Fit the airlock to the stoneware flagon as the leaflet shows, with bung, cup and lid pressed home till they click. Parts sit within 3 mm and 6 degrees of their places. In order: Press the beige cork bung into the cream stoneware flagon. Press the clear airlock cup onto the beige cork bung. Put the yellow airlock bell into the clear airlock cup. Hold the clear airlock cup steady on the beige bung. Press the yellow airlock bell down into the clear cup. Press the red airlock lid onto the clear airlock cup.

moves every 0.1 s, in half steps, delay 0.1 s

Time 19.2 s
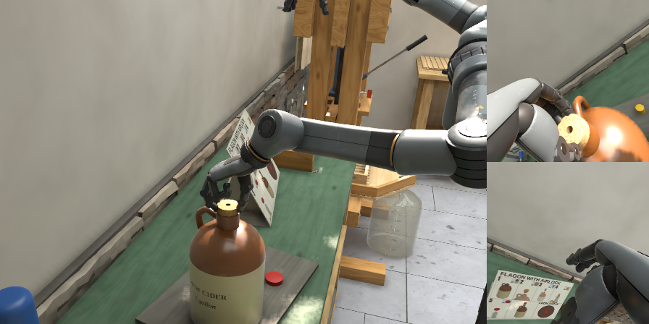C524 R545541594500600501417500556096t517487622i529606624m506607625r482607621e630527629 L494631475500600502598500478035t514480623i526427625m506428624r486457556e593575418

L500506500498478499500t509462486
L501506503500486500500
L501506503501488498500
L501506503501488498500
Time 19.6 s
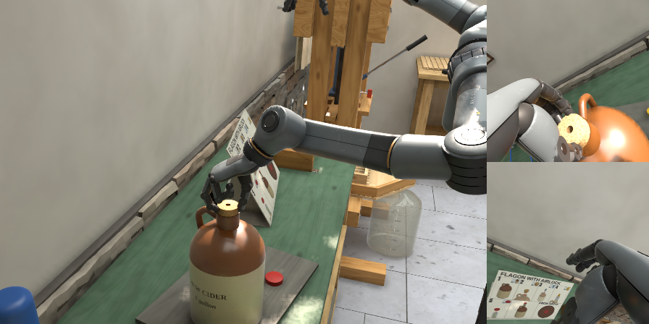C524 R544541594500600501417500556096t517487622i529606624m506607625r482607621e630527629 L494631474500600501600500495036t515480623i526427625m506428624r486457556e593578419

L500500500500504500500
Lt511462486
hold
L499500502
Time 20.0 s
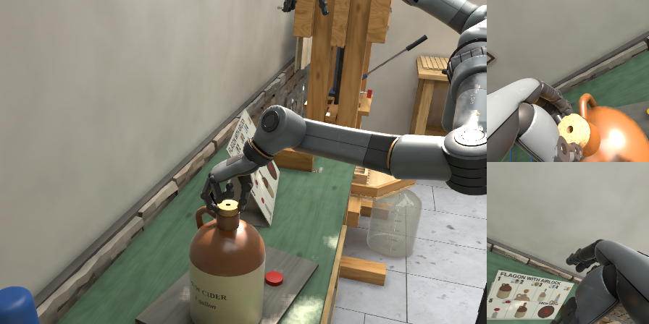C524 R544541594500600501417500556096t517487622i529606624m506607625r482607621e630527629 L494631474500600501600500494035t515480623i526427625m506429624r486457556e593578419

hold
L499502502
L499510502
L499516502
L499522502500498500500
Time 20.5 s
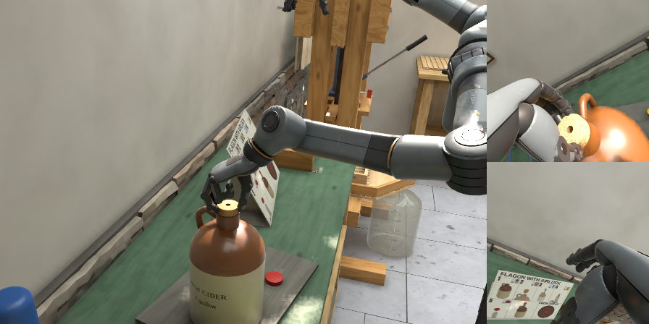C524 R545541594500600501417500556096t517487622i529606624m506607625r482607621e630527629 L494631474499600501600501494035t515480623i526427625m506429624r486457556e593578419

L499526502
Lt505462486
hold
hold
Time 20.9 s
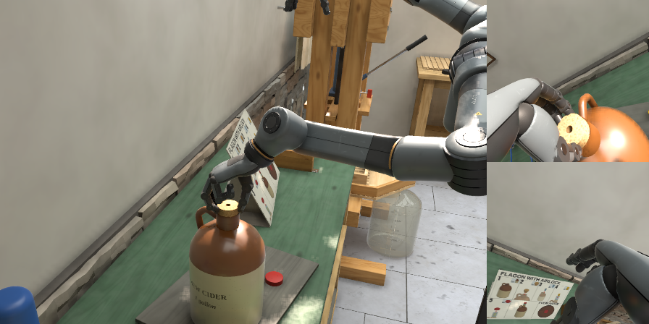C524 R545541594500600501417500556096t517487622i529606624m506607625r482607621e630527629 L494632474498600501600502494035t514480623i526427625m506429624r486457556e593579419

hold
L500516500
L500510500
L500504500
L499498502
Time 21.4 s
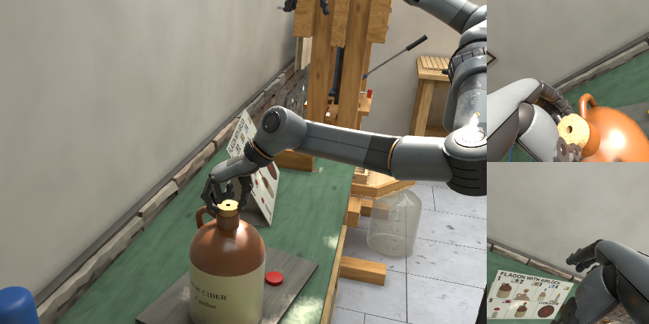C524 R545541594500600501417500556096t517487622i529606624m506607625r482607621e630527629 L494632475499600501600501495035t513480623i526427625m506429624r486457556e593579419

L499496502
L499494502
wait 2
L499496502t503480496i499510498m500509497
L499498502t500499500i500501500m500501500
Lt500501500i500499500m500499500
